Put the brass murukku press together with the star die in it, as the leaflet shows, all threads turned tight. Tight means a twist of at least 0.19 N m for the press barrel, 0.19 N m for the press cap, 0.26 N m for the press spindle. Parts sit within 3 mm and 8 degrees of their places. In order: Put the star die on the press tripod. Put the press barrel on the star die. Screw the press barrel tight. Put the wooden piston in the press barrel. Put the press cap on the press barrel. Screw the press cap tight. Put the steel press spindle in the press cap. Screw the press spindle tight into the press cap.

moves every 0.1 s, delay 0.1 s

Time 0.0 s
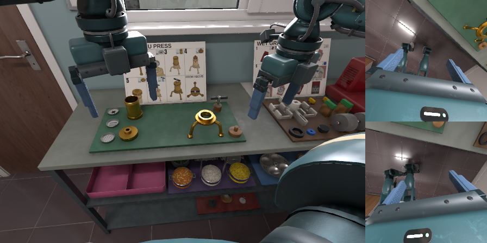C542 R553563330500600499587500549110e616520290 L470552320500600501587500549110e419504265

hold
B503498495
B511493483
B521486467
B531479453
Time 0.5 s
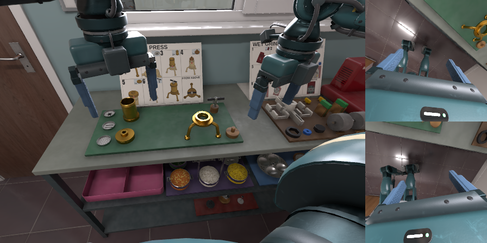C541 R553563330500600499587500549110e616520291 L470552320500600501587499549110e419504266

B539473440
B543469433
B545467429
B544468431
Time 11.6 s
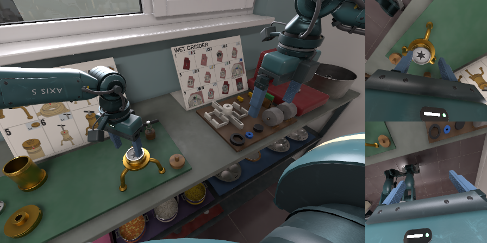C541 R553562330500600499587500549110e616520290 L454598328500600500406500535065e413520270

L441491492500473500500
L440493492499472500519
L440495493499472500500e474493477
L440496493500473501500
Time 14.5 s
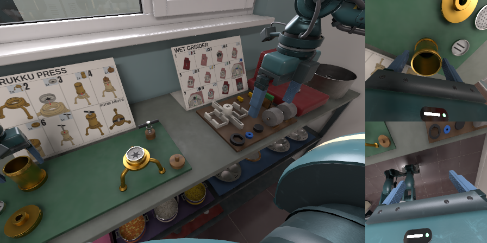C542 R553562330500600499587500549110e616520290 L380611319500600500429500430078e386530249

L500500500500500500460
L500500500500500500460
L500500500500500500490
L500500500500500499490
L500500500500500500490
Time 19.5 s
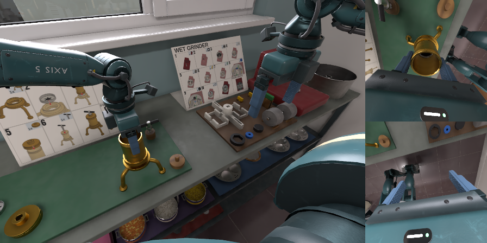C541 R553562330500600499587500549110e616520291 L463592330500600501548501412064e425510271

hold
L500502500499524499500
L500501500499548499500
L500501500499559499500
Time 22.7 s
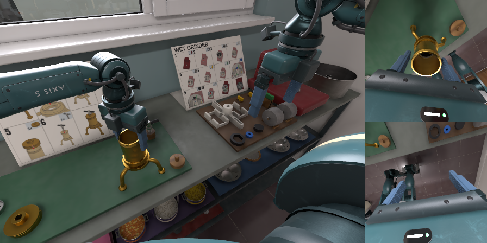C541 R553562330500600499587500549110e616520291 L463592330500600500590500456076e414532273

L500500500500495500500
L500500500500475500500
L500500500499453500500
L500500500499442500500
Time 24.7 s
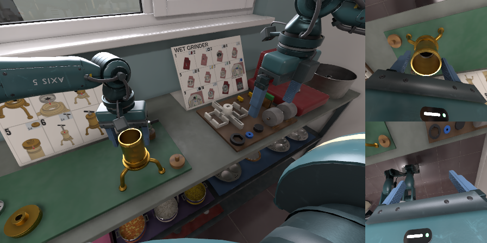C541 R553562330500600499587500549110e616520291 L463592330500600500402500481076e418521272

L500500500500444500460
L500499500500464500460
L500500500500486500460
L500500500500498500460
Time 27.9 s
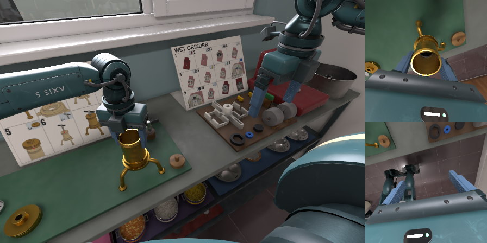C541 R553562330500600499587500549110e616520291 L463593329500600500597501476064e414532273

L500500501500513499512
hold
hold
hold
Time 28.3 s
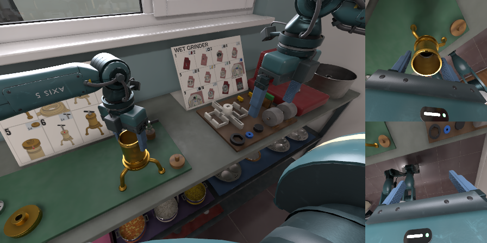C542 R553562330500600499587500549110e616520290 L463593329500600500590500456076e414533273

L501500500500496500500
L500500500500476500500
L500499500500454500500
L500499500499442500500
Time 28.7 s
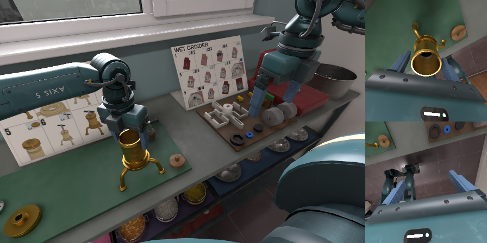C542 R553562330500600499587500549110e616520290 L463593329500600500598500478076e414533273

L500500500499440500500e503493501
L500501500499440501500
L500500500500441501500
L501500500500441500500
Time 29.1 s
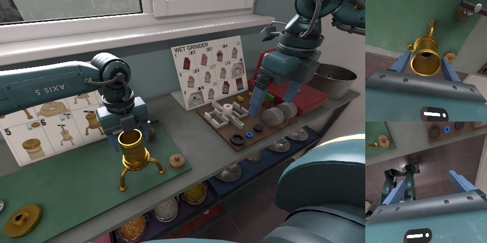C541 R553562330500600499587500549110e616520291 L463593329500600500579500561076e415530273

L500500500500440500500
L500500500500441500500
L500500500500440501500
L500500500500440501500e502492499
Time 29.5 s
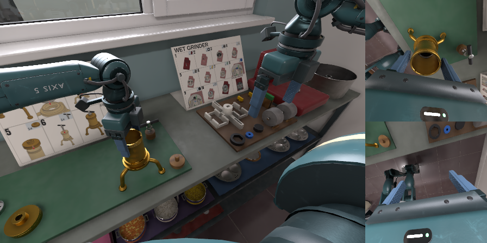C542 R553562330500600499587500549110e616520290 L463593329500600500504500600076e415528273

L500499500500441500500
L500500499500440500500
L500500500500441500500
L500500500500440500500e503490499
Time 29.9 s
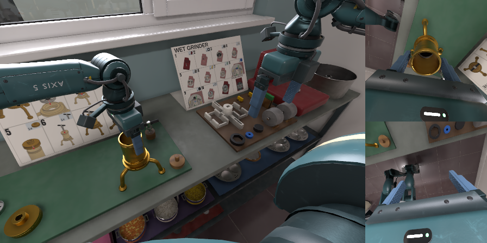C541 R553562330500600499587500549110e616520291 L463593329500600500426500567076e416526273

L500500500499441500500
L500500500499440500500
L500500500500440501500
L500500500500440501500
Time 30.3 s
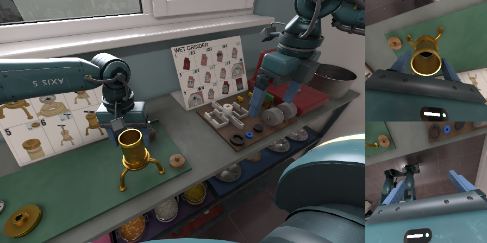C542 R553562330500600499587500549110e616520290 L463593330500600500401500487076e417522272

L501499499500445500460
L500500500500464500460
L500500500500486500460
L500500500500498500460
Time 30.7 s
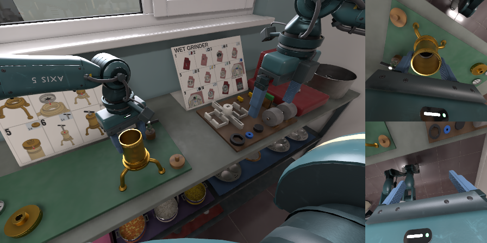C541 R553562330500600499587500549110e616520291 L463593329500600500428500430064e418519272

L500500500500501500490
L500500500500501500490
L500500500500500500490
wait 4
R488510508507499510487e505502489 L500501500500525500500e501501501
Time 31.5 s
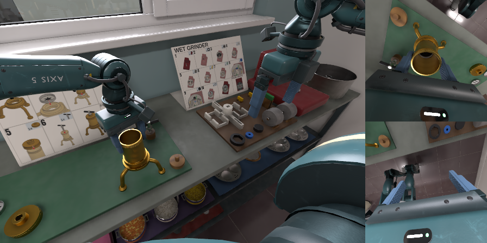C541 R553562330500600499587500549110e616520290 L463593329500600500428500430064e418519272

R474521516515499520460e509505480 L500501500500549500500
R460528522518498523500e507510489 L500501500500560500500
R453528523515497520460 L500500500500558500500
R461519515507498509500 L500500500500550500500
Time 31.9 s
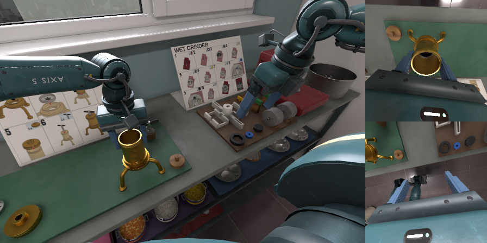C541 R543570335478596515585511551087e618522286 L463593330500600500402500480064e418521272

R475509507499500498500 L500500500500542499500
R485505503494502493472e472574553 L500500500500538499500
R485506503491503490500e455574556 L500500500500543499500
R481505502490503486483e444551554 L500500500500550499500
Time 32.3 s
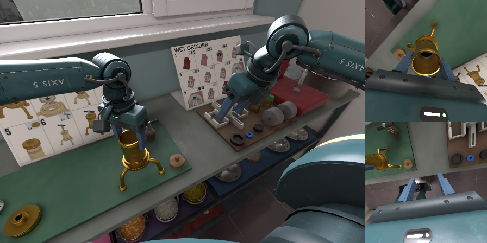C542 R531576339475595517585513552051e612544303 L463593329499600500411499545064e416524272

R481505501490501484500e444527546 L500500500500557499500
R485507500491500485500e462504530 L500500500500559499500
R492507499493500489500e479493517 L500500500500560499500
Re492492507 L500500500500561499500
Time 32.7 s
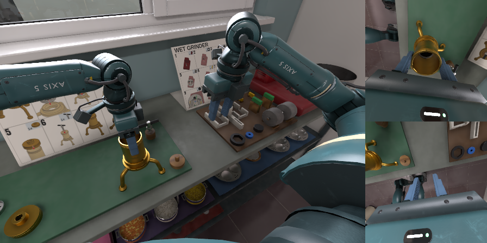C542 R524578340496600503587502549034e591557321 L463593329499600500469499595064e416526273

L500500500500561499500
L500500500499561499500
L500500500499561499500
L500500500499560499500
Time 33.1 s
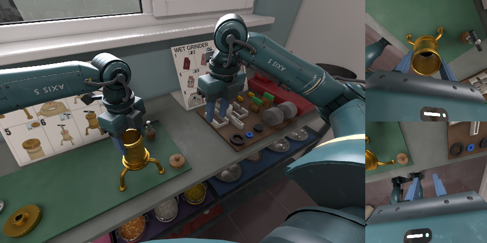C541 R524579340500600500587500549034e590555323 L463593329499600501555500584064e414529273

L500500501500560499500
L500500501500560499500
L500500501500561499500e500501500
L500500501500560499500
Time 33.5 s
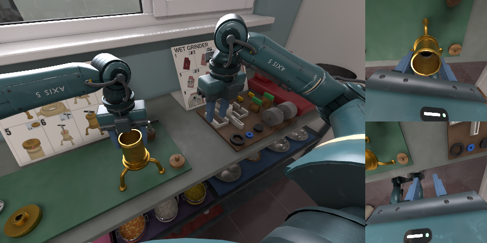C541 R524579340500600500587500549034e590555323 L463593329500600500599500511064e414532273

L500500501500545499500
L500500501500522499512
hold
hold
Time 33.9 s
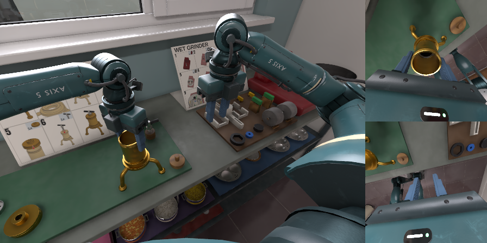C541 R524579340500600500587500549034e590555323 L463593329499600500587501450068e414532273

hold
hold
L500500500500485500500
L500500500500461500500
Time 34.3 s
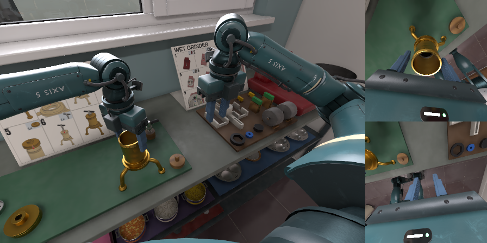C541 R524579340500600500587500549034e590555323 L463593329500600500588500452076e414533273

L500500499500445500500
L500500499499441500500
L500500500499440500500
L500500500499440501500
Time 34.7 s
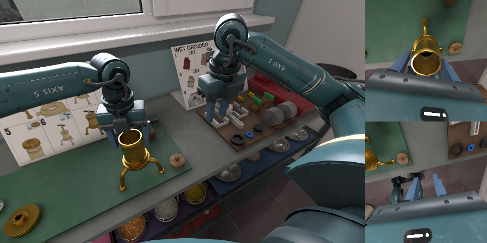C541 R524579340500600500587500549034e590555323 L463593329500600500596500528076e414531273

L500500500500441501500
L500500500500440500500
L500500500500440500500e502491500
L500500500500439500500
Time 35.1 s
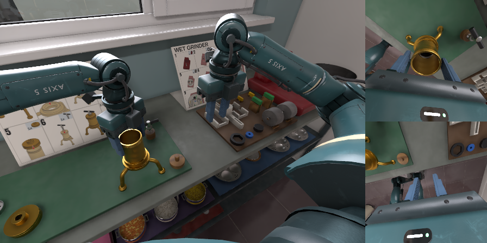C541 R524579340500600500587500549034e590555323 L463593329500600500540500592076e414530273

L501500500500440500500
L500500500500440500500
L500500500499440501500
L501500499499439500500
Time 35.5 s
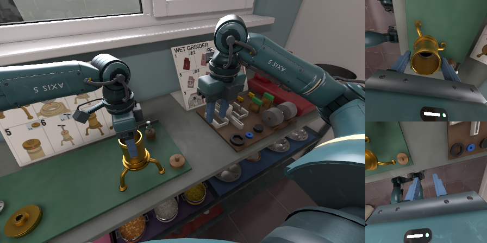C541 R524579340500600500587500549034e590555323 L463593329500600500445500584076e416526273

L501500500500440500500
L499500500500440501500e503489498
L500500500500440501500
L500499500500440500500
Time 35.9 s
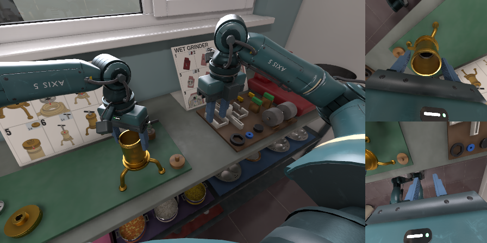C541 R524579340500600500587500549034e590555323 L463593329500600500402500521076e417524273

L500500500500440500500
L500500500499440501500
L500500500499440501500
L500500500500440500460
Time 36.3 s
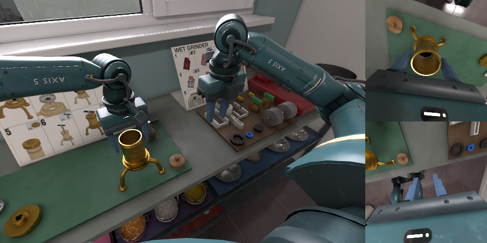C541 R524579340500600500587500549034e590555323 L463593329500600500421500439076e418520272

L499500500500455500460
L500500499500479500460
L500500500500495500460
L500500500500500500490
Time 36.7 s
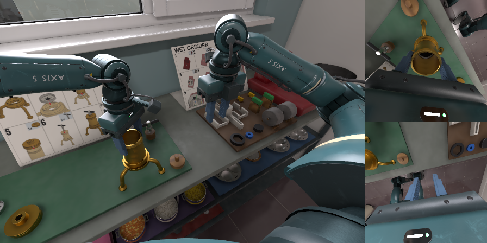C542 R524579340500600500587500549034e590555323 L463593329500600500462501407064e419517272

L500500500500500500490
L500500500500500500490
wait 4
L500500500500522500500
L500500500500545500500e498505501
L500500500500555500500
L500500500500555500500
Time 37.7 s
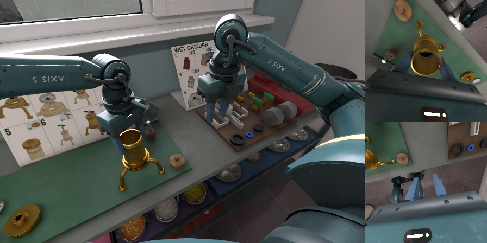C542 R524579340500600500587500549034e590555323 L463593329500600500436500424064e419518272

L500500500500554500500
L500501500500554499500
L500501500500555499500
L500501500500555499500
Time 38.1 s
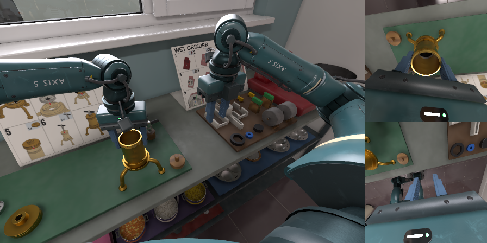C541 R524579340500600500587500549034e590555323 L463593329500600500400500493064e417522272

L500501500500554499500
L500501500500555499500
L500501500500555499500
L500501500500554499500e498504500
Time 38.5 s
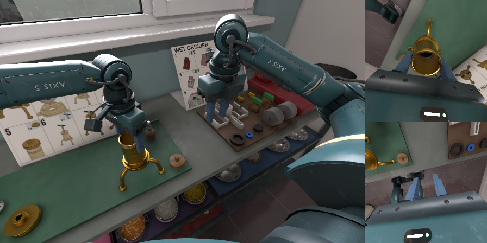C541 R524579340500600500587500549034e590555323 L463593329499600500433499575064e416527273

L500502500500554498500
L500502500499555499500
L500502500499554499500
L500502500499555499500
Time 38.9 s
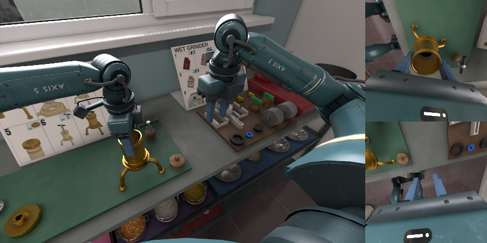C541 R524579340500600500587500549034e590555323 L463593329500600501497499600064e415528273

L500502500500555499500
L500502500500554499500
L500502500500555500500
L500503501500554500500
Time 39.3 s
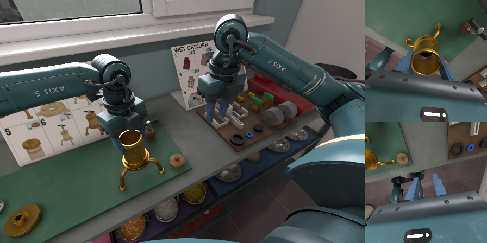C541 R524579340500600500587500549034e590555323 L463593329500600500576500565064e414531273

L500503501500547499500
L500503501500539499500
L500503501500531499500
L500503501500524499500e500499500
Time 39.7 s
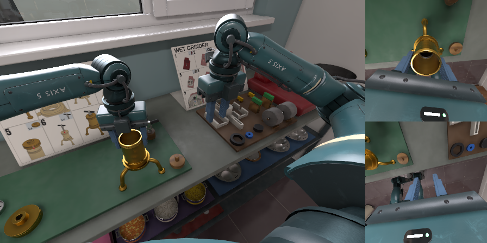C541 R524579340500600500587500549034e590555323 L463594329500600500599500511064e414533273

L500503501500514499500
hold
hold
L500502500500501500516
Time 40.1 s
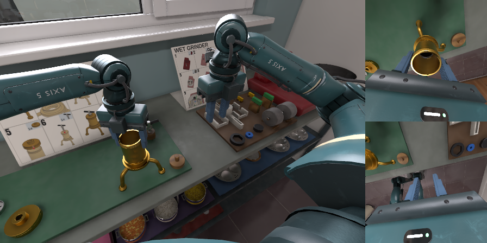C541 R524579340500600500587500549034e590555323 L463594329500600500599500490064e414532273

hold
hold
hold
L500498500
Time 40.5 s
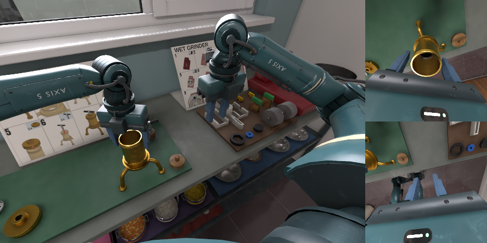C542 R524579340500600500587500549034e590555323 L463594329499600500599501489080e414532273

L500487500
R497502500500502500500 L499474500
R486508498500513500500e494496505 L496468498500496500500
R473518497500525500500e486493510 L490469495500490500500
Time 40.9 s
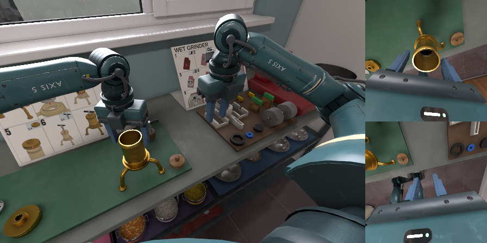C542 R523579340500600500588500548034e589555323 L463589329500600500599500489080e414530273

R461529496500536501500e479494513 L476480487500475500500
R455539495500543501500e470499515 L463492479499460500500
R455544495500543501500 L456502475499451500500
R460544496500538501500 L454508474500449500514
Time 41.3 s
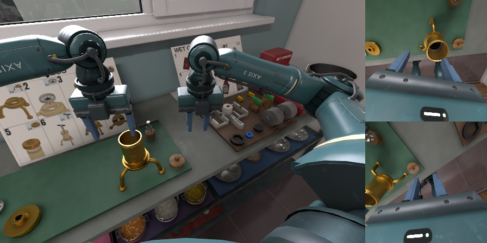C542 R508591338500600500600500501034e581554328 L454580324500600500597500524080e405524266

R472540497500526501500 L453512474500448500500
R485531498500514501500 L453514473500448500500
R495518499 L453516473499448500500
R499506500 L453517473499448500500e473502463
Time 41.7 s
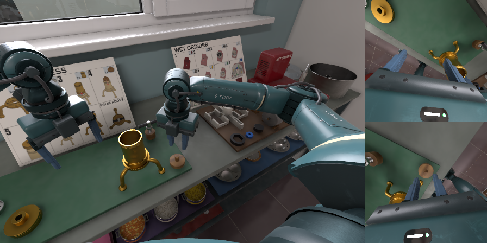C542 R496607336500600500593500462034e571561331 L434584313500600501554499584094e390524252

R500500500500500500500 L453519474499449500500e476504463
L453521474500449501500e478506462
R500500500 L454525473500449500500e481509462
L455527474499450500500
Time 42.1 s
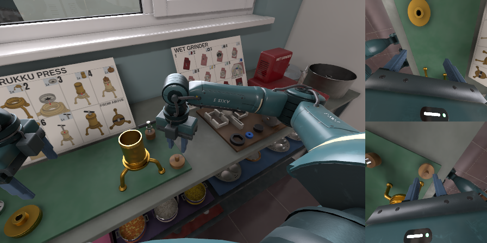C541 R496609336500600500592500461034e571562330 L414592301500600500482500598094e379526236

L459529477499454500500
L465530481500461501500
L478528487500475501500
L490524493500488500500
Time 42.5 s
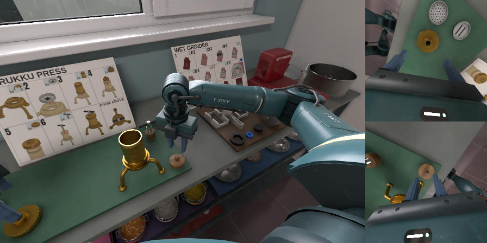C541 R496609336500600500592500461034e571562330 L396604291500600500424500565094e373532222

L497514498500496500500
hold
hold
L500500501
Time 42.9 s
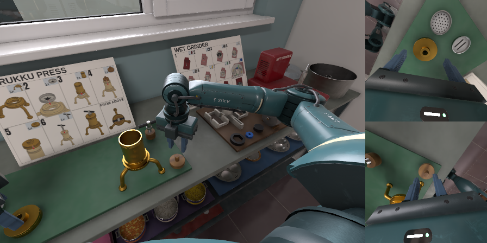C541 R496609336500600500592500461034e571562330 L394611289500600500417500556094e372534221

hold
L500500500
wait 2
R499512498 L501510499
R498524497 L503519499
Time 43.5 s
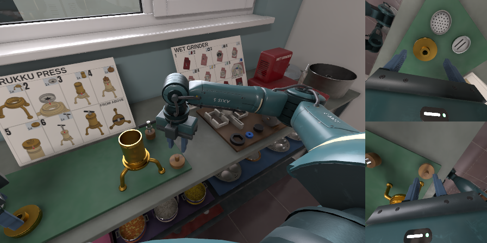C541 R496609336500600500592500461034e570562330 L394611289500600500418500557094e372534221

R499528498 L502523499
R500524499501500500466 L501522500
R500514499 L501521500e501504505
R500505499500500500500 L501518500e501504505
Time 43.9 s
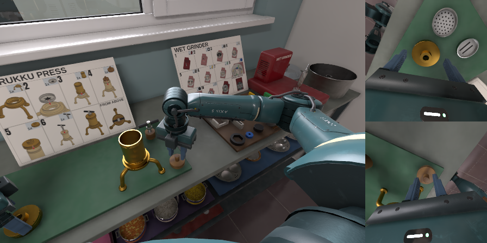C542 R496620335500600500592500461024e571566329 L394621289500600500418500557094e373539223

L500510500
hold
hold
L500500500500500500460
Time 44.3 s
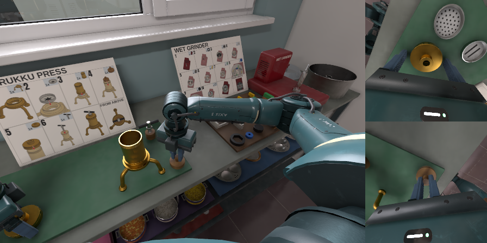C541 R496620335500600500592500461014e571566329 L394625289500600500418500557094e373540224

L500500500500500500460
L500500500500500500460
L500500500500500500460
L500500500500500500490
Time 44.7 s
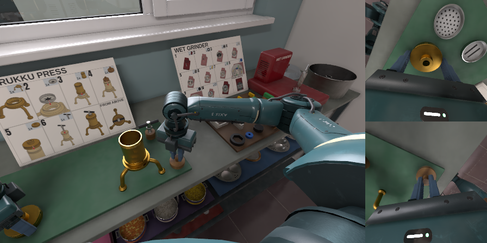C542 R496620335500600500592500461014e571566329 L394625289500600500418500557076e373540224

L500500500500500500490
L500500500500500500490
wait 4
R500486500
R499471500
R497456499500501500500
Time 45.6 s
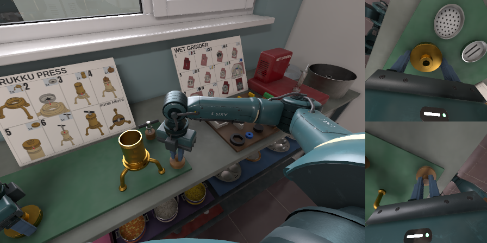C542 R496618335500600500592500461014e570566329 L394625289500600500418500557075e373540224

R494448499500502500500
R489442498500503500500e485471511
R484441496500504500500e480454513
R478443495500506500500e476446512
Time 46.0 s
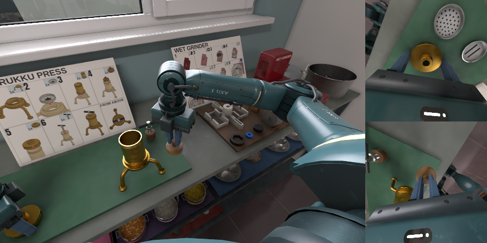C542 R493597335500600500591501459014e567557333 L394625289500600500418500557075e373540224

R471445494499507500500e470448508 Le501500500
R463451493499509500500e463451503
R456459493500511500500e457459500
R454478492500512500500e455479498
